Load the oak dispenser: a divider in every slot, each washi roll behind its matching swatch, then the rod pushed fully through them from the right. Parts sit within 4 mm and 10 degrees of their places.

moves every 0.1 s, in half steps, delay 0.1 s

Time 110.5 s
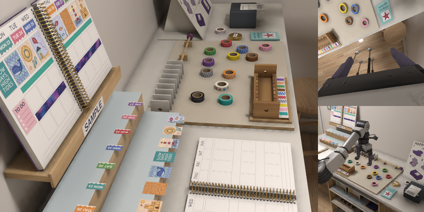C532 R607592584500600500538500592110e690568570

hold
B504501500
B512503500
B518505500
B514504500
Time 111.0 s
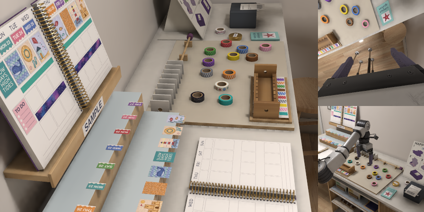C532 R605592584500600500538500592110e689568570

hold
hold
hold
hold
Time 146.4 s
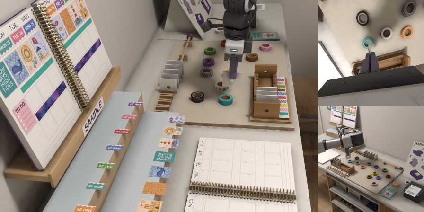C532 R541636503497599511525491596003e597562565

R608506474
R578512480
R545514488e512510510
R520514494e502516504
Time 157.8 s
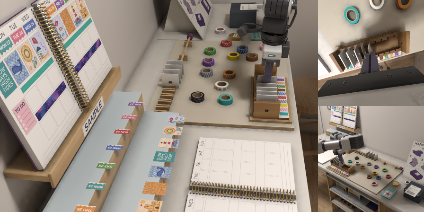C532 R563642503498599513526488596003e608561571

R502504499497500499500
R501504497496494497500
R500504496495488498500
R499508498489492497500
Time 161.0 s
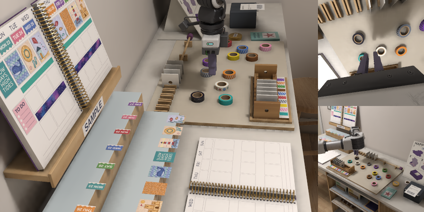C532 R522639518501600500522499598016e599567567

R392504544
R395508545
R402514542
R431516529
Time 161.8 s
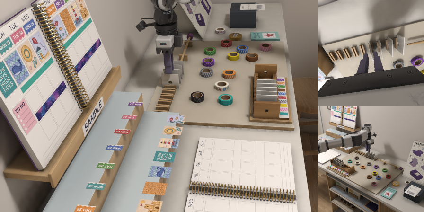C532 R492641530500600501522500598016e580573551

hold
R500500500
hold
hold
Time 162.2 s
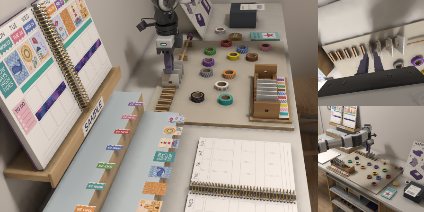C532 R492641530499600501523499597016e580573552

hold
R500508500
R500516500
R500526500
R500526500
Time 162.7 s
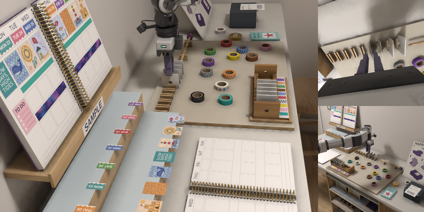C532 R492644530499600501523499597016e580573552

R500520500
R500510500
R500504500
R500502500
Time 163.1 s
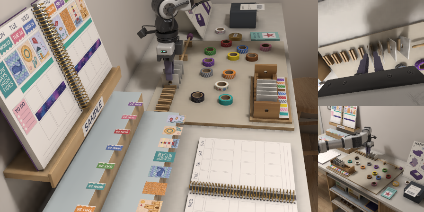C532 R492647530499600501523499597016e580575551

R500500500500500500485
R500500500
hold
hold
hold
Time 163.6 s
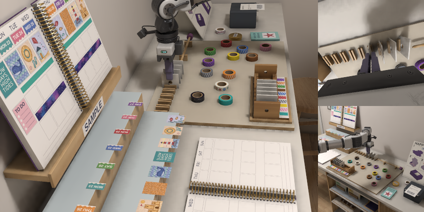C532 R492647530499600501523499597003e580576551

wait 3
R502484499
R508466498
R533458490503500501500
R563464479
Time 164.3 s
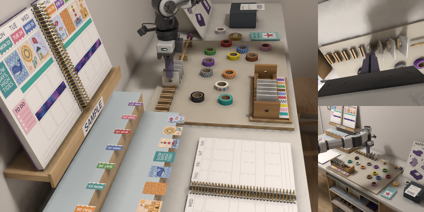C532 R493644530499600501523499597003e580574552

R593474470504500500500
R608482465505502502500
R615488461507502501500
R616490463506502499500
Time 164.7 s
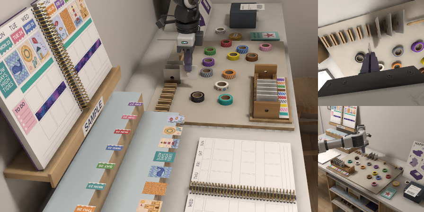C532 R510638524497600505523496597003e591567562

R616490463506502499500e558480533
R616490463504502500500e555480528
R616490463504502500500e549478522
R617492465504502500500
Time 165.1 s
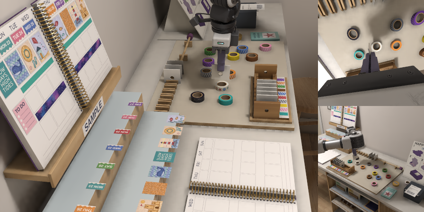C532 R534637517497600509525492597003e604562569

R614498468
R607504472
R579510479
R546516490
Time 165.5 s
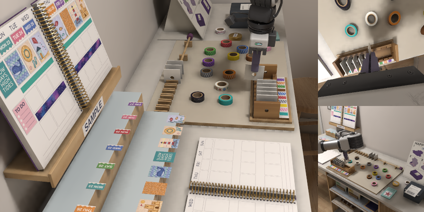C532 R558636510497599512525490596003e614558573

R518516495
R505512497
R500506500
hold
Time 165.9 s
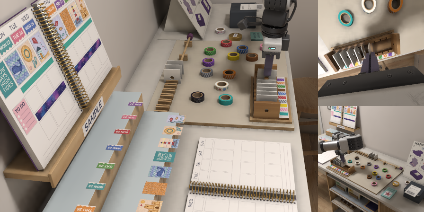C532 R564639508498599511525490596003e616558574

hold
hold
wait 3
R500504500501500502500
R500508500
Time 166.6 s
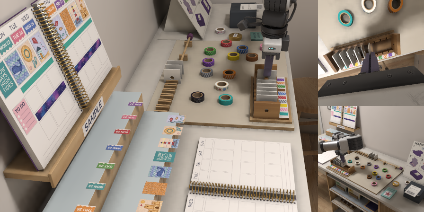C532 R564640509497599511525490596003e616559574

R499510498
R499508498
R498504496
R498504492500502500500
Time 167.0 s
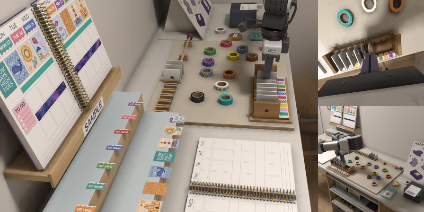C532 R564641509497599512525489596003e615559573

R502504495
R505504497
R506504499
R502504499497500499500
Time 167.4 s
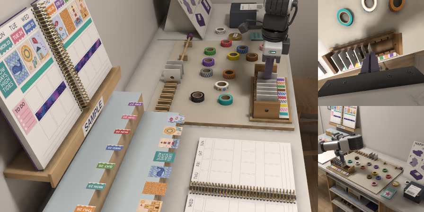C532 R564641508497599513526489596003e614559573

R501504497497494499500
R500504496495488498500
R499508498489492497500
R497508504486500494500
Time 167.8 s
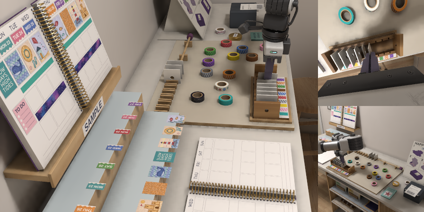C532 R564642508497599511521490597003e615560573

R497504504488502495500
hold
hold
R500506500496500500500
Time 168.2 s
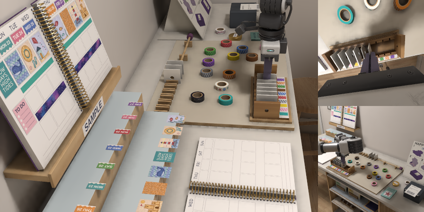C532 R564643508500600504522496597003e618562575

R499512503491500500500
R500514500
R500510500498502501510
R500506500
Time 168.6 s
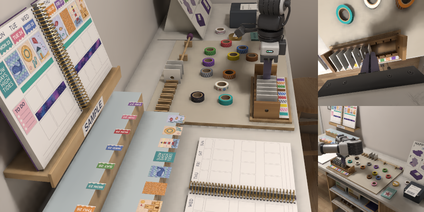C532 R564645509500600501522499597003e620564576

R500502500500500500500
hold
R500500500
hold
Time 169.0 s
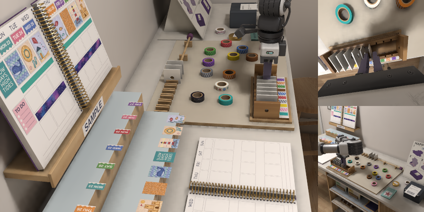C532 R564645509500600501523499597013e620565576

hold
hold
hold
hold
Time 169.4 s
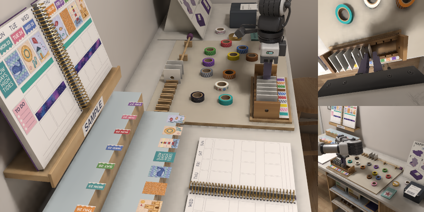C532 R564645509500600501523499597013e620565576

R490486503
R476472506
R449468515
R422474524500500500503
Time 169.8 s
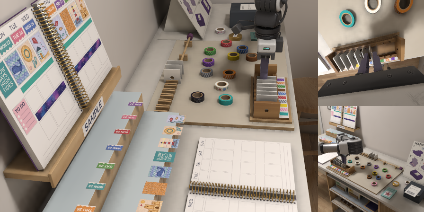C532 R560642510500600501523499597013e619563575

R403484534
R396496542e453514484
R394500548e450522481
R392502549e449520479
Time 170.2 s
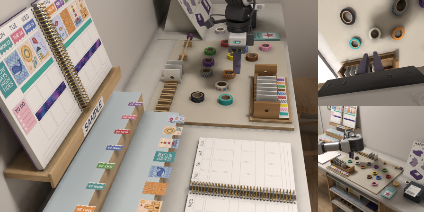C532 R540639517500600500523500597016e611563573

R392502549e447516476
R393504551e441512469
R395504550e442514467
R394506548
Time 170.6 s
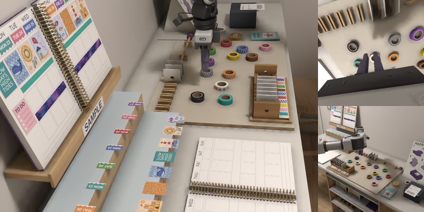C532 R518639527500600500523500597016e600567567

R396510547
R404514545
R432516533
R463512519
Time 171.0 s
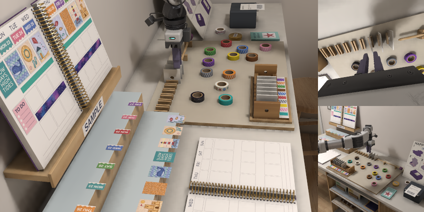C532 R497640536499600500523500597016e586571558

R484506508
hold
R500502500502500499500
hold
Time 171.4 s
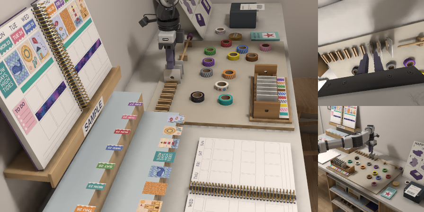C532 R494641538499600501523500597016e583572555

hold
hold
R500508500
R500518500
R499526498
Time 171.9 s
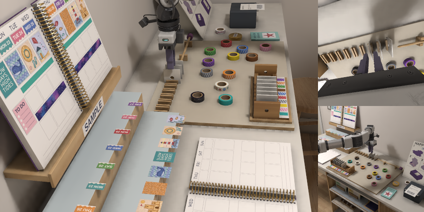C532 R494642538499600501523499597016e583573555

R499526498498500501500
R500520500
R501512502
hold
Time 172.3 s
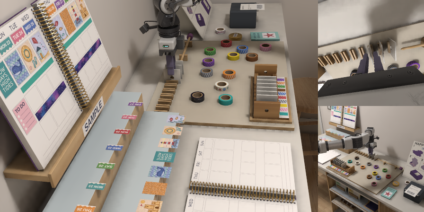C532 R494647538499600500523500597016e582575554

hold
R499500498500500500485
hold
hold
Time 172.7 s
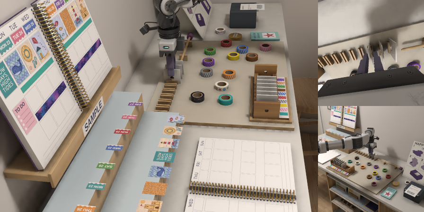C532 R494647538499600500523500597016e582576554

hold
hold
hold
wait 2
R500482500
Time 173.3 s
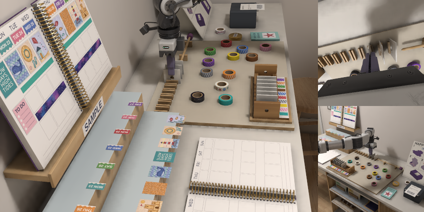C532 R494647538499600500523500597003e582576554

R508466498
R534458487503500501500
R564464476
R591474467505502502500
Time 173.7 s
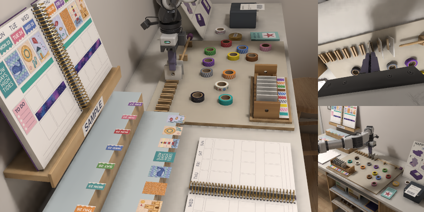C532 R497642537498600501523499597003e585572557

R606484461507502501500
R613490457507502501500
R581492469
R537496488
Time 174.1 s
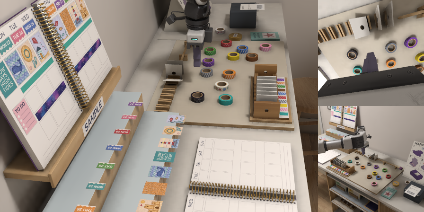C532 R517638529497600506524495597000e598565566

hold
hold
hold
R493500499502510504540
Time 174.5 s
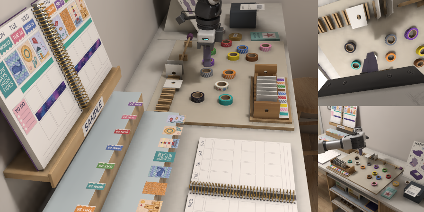C532 R522638528497600506524494597000e601564568

R484502499504522507540
R475504499504536512540
R469504500506546515540
R464504500506550517540
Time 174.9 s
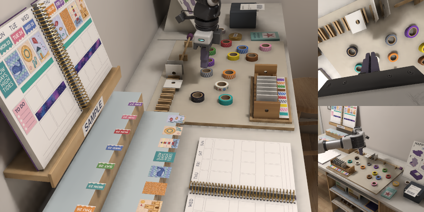C532 R519638527494599509538494592010e599564567

R463504499508552516540
R464504500510552515531
R467504501512550514500
R468506503513550511500
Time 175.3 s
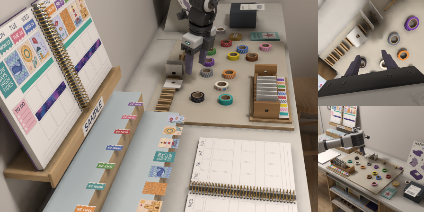C532 R511639527487598518570496572068e594563563

R468508503514552511500
R468508503516552510500
R470508502516550510500
R471512501517550507500
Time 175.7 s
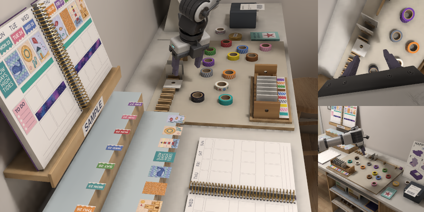C532 R504640528489594532591497541070e585563556

R471514501516550505500
R473516500518550504500
R476518501519550502500
R478522500518546500500
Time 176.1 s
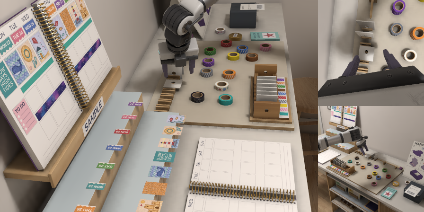C532 R498643528499589546600498505070e574566545

R479522499514540502500
R488518499510524502500
R496514500504510500500
hold
